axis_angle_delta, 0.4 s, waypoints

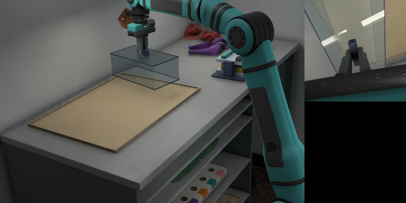R 771 -274 171, 0 0 -100, 29 96 0, 16. Base. Camera -153 1224 735, 47 -78 -41, -87 -49 -6

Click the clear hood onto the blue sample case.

position: -9.6 -12.1 6.7; rotation: 0.00 -0.01 -1.00 25.6; gripper: 0.8
base: 0.0 0.0 0.0
